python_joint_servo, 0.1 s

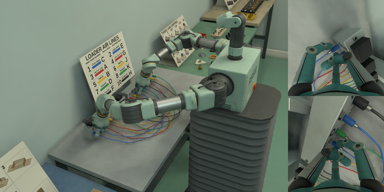R joints 90 20 -110 83 -131 72 52, 636 -101 54, 38 -1 -93, -93 2 -38, 19, tips 0 28 102, 11 4 142, -12 3 142. L joints 89 48 -109 82 -121 62 25, 637 347 55, 38 0 -92, 92 -1 38, 29, tips 0 -28 103, 17 -9 146, -17 -9 146. Torso joints 397. Base. Camera -312 1406 1160, 43 -72 -54, -87 -49 -5
right.servo_j([1.566, 0.355, -1.920, 1.444, -2.278, 1.262, 0.916])
right.gripper.move(0.019)
right.move_thumb(0.000, 0.028, 0.102)
right.move_index(0.011, 0.004, 0.142)
right.move_middle(-0.012, 0.003, 0.142)
left.servo_j([1.554, 0.835, -1.896, 1.434, -2.104, 1.075, 0.429])
left.gripper.move(0.029)
left.move_thumb(0.000, -0.028, 0.103)
left.move_index(0.017, -0.009, 0.146)
left.move_middle(-0.017, -0.009, 0.146)
torso.move(0.397)
base.move(0.000, 0.000, 0.000)

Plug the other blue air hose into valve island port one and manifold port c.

right.servo_j([1.566, 0.355, -1.920, 1.443, -2.278, 1.262, 0.915])
right.gripper.move(0.030)
right.move_thumb(0.000, 0.028, 0.101)
right.move_index(0.019, 0.009, 0.141)
right.move_middle(-0.020, 0.008, 0.141)
left.gripper.move(0.028)
left.move_thumb(0.000, -0.028, 0.102)
left.move_middle(-0.016, -0.009, 0.145)
